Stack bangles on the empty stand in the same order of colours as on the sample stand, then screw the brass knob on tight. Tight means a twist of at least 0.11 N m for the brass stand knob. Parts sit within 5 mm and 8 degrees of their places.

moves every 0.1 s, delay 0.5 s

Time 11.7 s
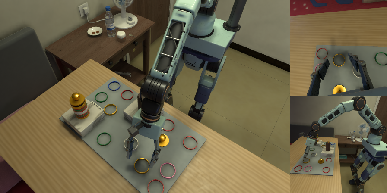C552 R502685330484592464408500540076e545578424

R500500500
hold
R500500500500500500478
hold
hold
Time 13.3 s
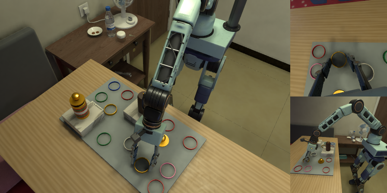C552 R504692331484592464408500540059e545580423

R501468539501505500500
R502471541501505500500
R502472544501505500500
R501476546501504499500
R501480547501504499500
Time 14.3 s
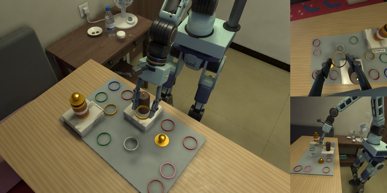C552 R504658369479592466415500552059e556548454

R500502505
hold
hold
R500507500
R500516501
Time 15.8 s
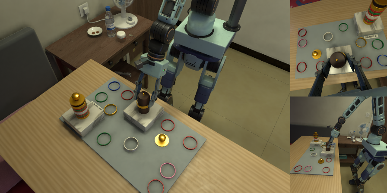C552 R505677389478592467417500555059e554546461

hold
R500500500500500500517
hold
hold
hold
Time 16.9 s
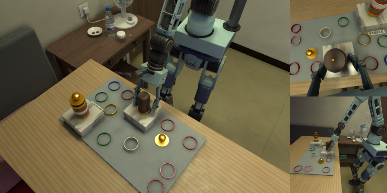C552 R505686389478592467417500555076e549550454

R521467525500497500500
R526467521501494499500
R532475504501492499500
R537485486501492499500
R539496471502490499500
R538504462502489499500
R536510458502488499500
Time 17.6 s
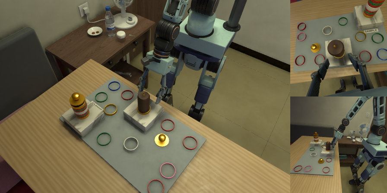C552 R512676398479592466415500553076e555544464

R533513456501488500500
R531516456501489499500
R530519456500490499500
R527521457500491499500
R525523459500492500500
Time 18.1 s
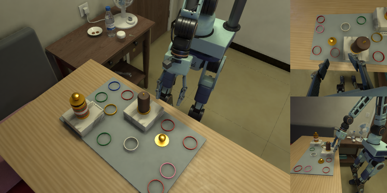C552 R531671386486593466407500536076e563542467

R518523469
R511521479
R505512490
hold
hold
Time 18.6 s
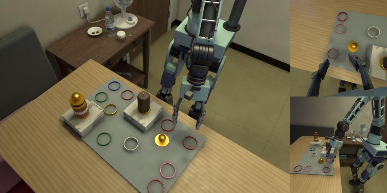C552 R549683360494594466401500517076e564553443

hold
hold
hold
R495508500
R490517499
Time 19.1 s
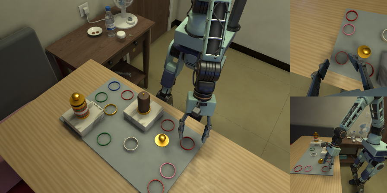C552 R552688354494594466401500516076e565558437

R492522499
R497520499500499499500
R500512500
hold
hold
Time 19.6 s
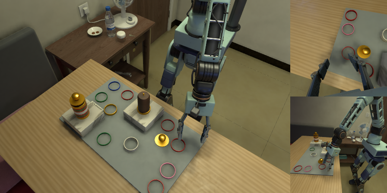C552 R550692354494594466401500516076e563560435

hold
R499490500500499500500
R499480500500496500500
R497480499500490500500
R494486499500485500500
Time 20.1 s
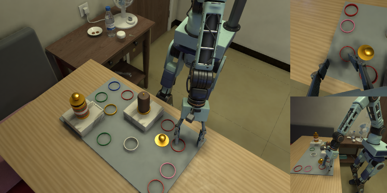C552 R549698354495594466401501515076e561563432

R490491498500483500500
R489494498500483500500
R489499498500482499500
R488503497500482499500
R488510497499485500500
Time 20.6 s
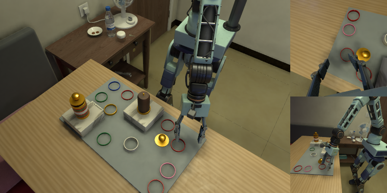C552 R548690354500594465400500502076e555560437

R489516497499488500500
R493520499500493500500
R496519500
R499511500
hold
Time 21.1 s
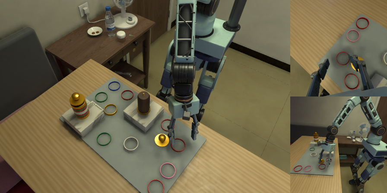C552 R542690352511594466405500470076e538565440

R500500500500500500500
hold
R500500500500500500479
hold
hold
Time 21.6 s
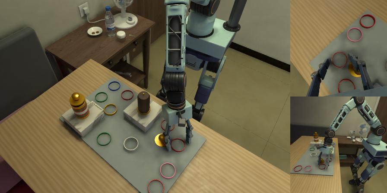C552 R539698352513594467407500464076e533571437

hold
hold
hold
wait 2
R500498500500500500496
R499489501
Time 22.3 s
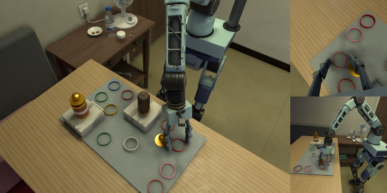C552 R539698352513594467407500464065e533571437

R497477503
R492466508500505500500
R487461514500510500500
R483461519500513500500
R480463521500515499500
R478467522500516499500
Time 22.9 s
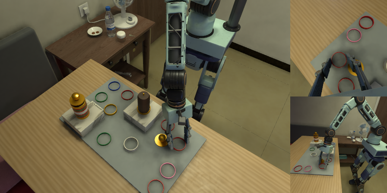C552 R539693352513594467407500464058e533568440

R478470522501517500500
R478473523501517500500
R477475524501517500500
R474476527500517500500
R472479529500516500500
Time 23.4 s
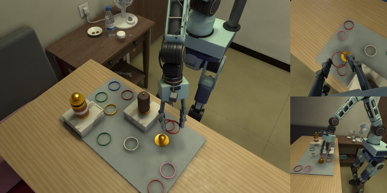C552 R529672363505593464401500488058e541553455

R470484531501515500500
R470490530501512500500
R475498526501507500500
R482503520
R490504511500501501500
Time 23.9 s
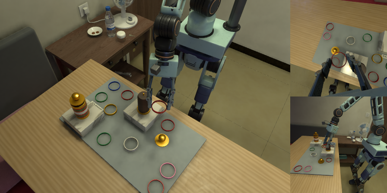C552 R517660375494593465401500517058e549545465

hold
R500500500
hold
hold
hold
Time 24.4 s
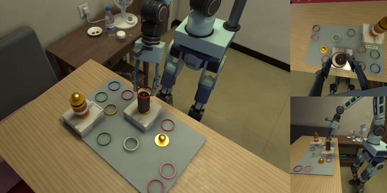C552 R504657389489594466405501531058e551542473

R500507500
R500514500
R500522500
R500527500
R500533500
R500534500
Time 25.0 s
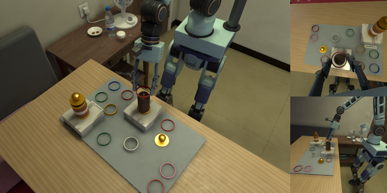C552 R504657389489593466405500532058e551542473

R501532500
R501527501500500500500
R500521501
R500515500
R500508500
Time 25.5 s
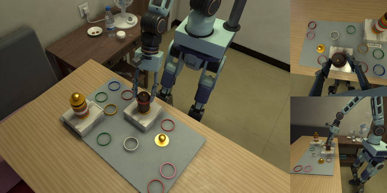C552 R504670389489594466405500532058e545545468

hold
hold
R500500500500500500517
hold
hold
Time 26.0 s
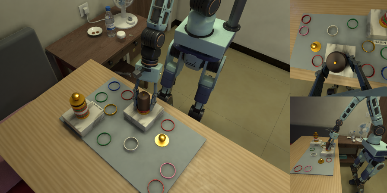C552 R504683389489594466405500532058e539551462

hold
hold
hold
hold
hold
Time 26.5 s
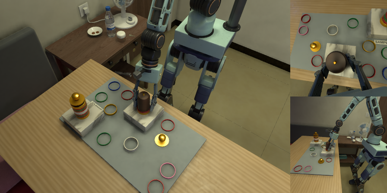C552 R504684389489593466405500532071e539551462

R500485500
R500469500
R500457500500502500500
R498453499500504500500
R494456495500505500500
R488464491500506500500
R479480483500506500500
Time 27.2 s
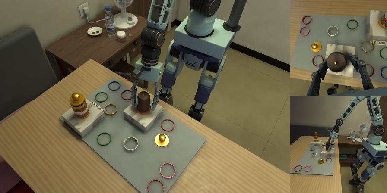C552 R504677389489593466405500532076e542548465

R469496476499507500500
R464511472499508500500
R463520472499509501500
R465526473499509501500
R466529473499508501500
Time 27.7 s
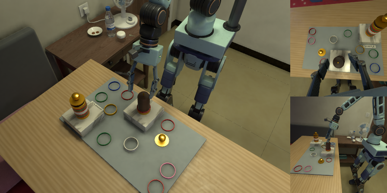C552 R501657386486593467408500540076e550543471

R467532475498507502500
R469534476498507502500
R472535478499506501500
R474535480499505501500
R481532485499503501500
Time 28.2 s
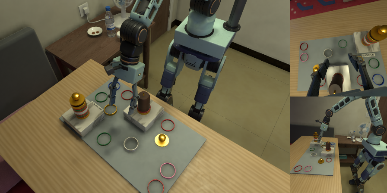C552 R482665372481593469415501553076e539553457

R488525491
R495514496
R498505499
hold
hold
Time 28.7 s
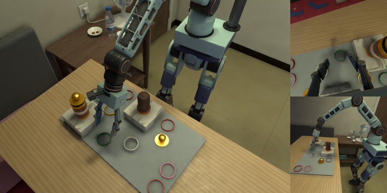C552 R466684360477593470422500563076e529571441

R500510500
R499520500
R499522499
R499516499
R500509501
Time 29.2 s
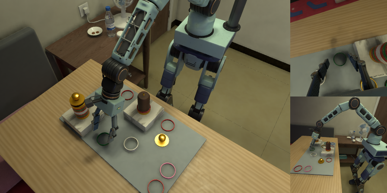C552 R464689358476592470422500563076e526577437

R500503500
R500500500
hold
R500500500500500500479
hold
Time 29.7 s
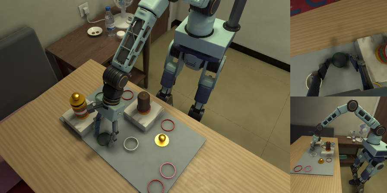C552 R463698358476592470422500563076e524581435

hold
hold
hold
hold
R500498501500500500495
R502487502
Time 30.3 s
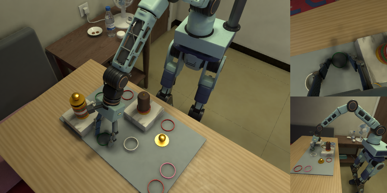C552 R463698358476592470422500563060e524581435

R504474503
R511462508
R519457513500499500500
R525456518500498500500
R528458521500497500500
R530462524501497499500
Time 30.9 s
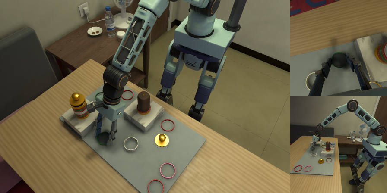C552 R464694359476592470422500563058e525577437

R532465525501497499500
R534469526501497499500
R537473528501497499500
R539479529
R538486529501498500500
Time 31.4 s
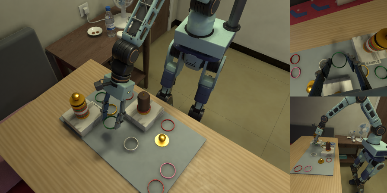C552 R474673366476592468420500560058e535561447

R532495525
R525503519
R513505510
R504502503500500499500
hold
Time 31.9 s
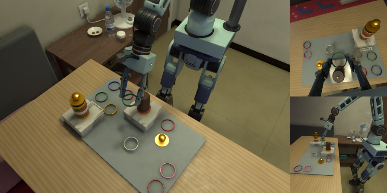C552 R494657381478592467417500556058e550545465

hold
R500509500
R501519500
R500528500
R500535500
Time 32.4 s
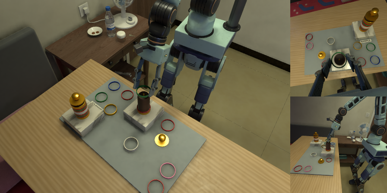C552 R505657389478592467417500555058e558541472

R501538500
R501535500
R500529500
R500520500
R500510500
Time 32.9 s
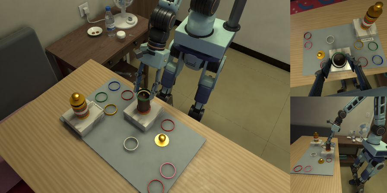C552 R505664389478592467417500555058e555543469

hold
hold
R500500500500500500517
hold
hold
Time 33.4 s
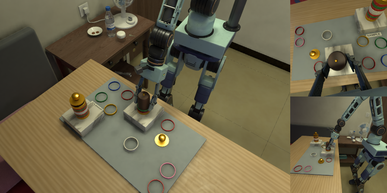C552 R505681389478592467417500555058e549548458

R500500500
hold
hold
R506489509
R512477519
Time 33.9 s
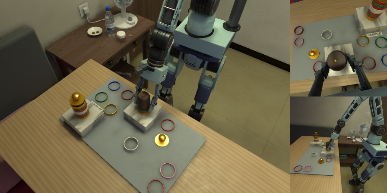C552 R505682389478592467417500555065e549548458

R514472525501501499500
R509476527502502498500
R494488528502503498500
R479500530502503499500
R468512528503503498500
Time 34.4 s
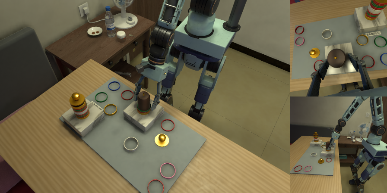C552 R506679391478592467417500555076e550547460

R462521524503504498500
R460528521503504498500
R464530518502503499500
R474529513
R484525507
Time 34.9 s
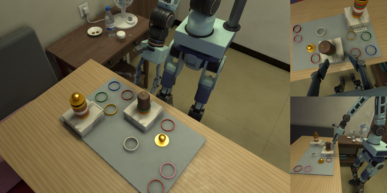C552 R502672408479594471419500559076e553542474

R493514503
hold
hold
hold
hold
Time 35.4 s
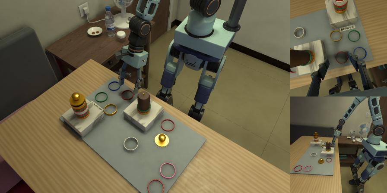C552 R486687416481595475422501563076e537548470

hold
R499511500
R498521500
R498522500
R500516500
R501509501
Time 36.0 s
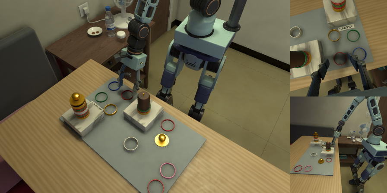C552 R485689417480595475422500563076e534550469

hold
hold
hold
hold
R500500499501500500479
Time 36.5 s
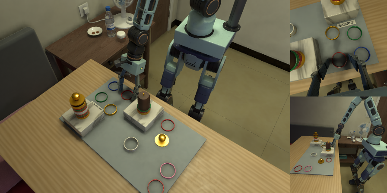C552 R484697417480595475422500563076e529555465

hold
R500500500
hold
hold
hold
R500498500500500500495
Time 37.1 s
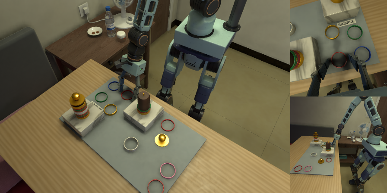C552 R484698417480595476422500563072e529555464

R500489500
R500478500
R501466498
R502458496500499499500
R506456490500498499500
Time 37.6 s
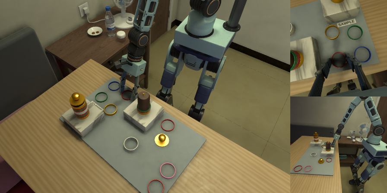C552 R484698417480595476422499563059e529555464

R511458485500497500500
R515460479500497500500
R517462475500497500500
R519467473500497500500
R521470469499496500500
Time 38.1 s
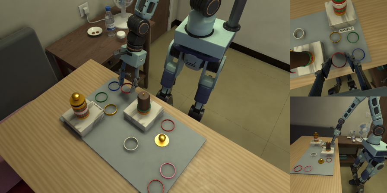C552 R485681416480595476422500562059e538548470

R523478468
R523486467500498499500
R519497472
R515504479
R508504490
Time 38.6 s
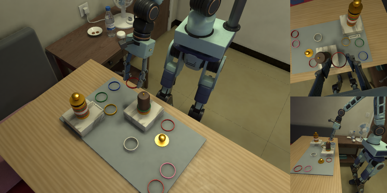C552 R495659401482595474418500557059e553541475

R502501497
hold
R500501500
R500502500
R499508500
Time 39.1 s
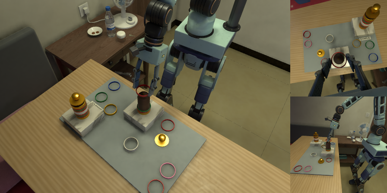C552 R505657389483595474417500556059e555542470

R499516500
R499525500
R500532500
R500535500
R500533500
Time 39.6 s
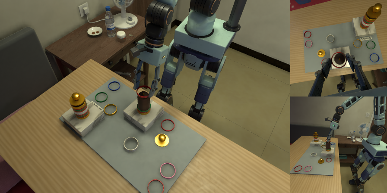C552 R505657389483595474417500555059e554542470

R500526501
R501518501
R501509500
hold
hold
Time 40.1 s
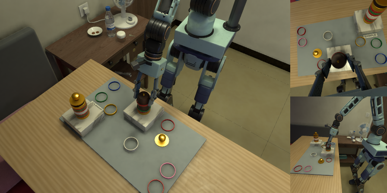C552 R504675388483595474417500555059e548547461

R500501500500500500517
hold
hold
hold
hold
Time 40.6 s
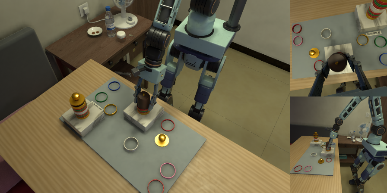C552 R504680389483595474417500556059e547549458

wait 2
R499484499
R499467497
R497456491499500500500
R495457483499500501500
R491468472
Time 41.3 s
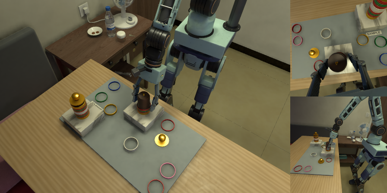C552 R504680389483595474417500556076e547549458

R489484464499500501500
R486505458499501501500
R486520458498501501500
R487531459498501501500
R488538463498501502500
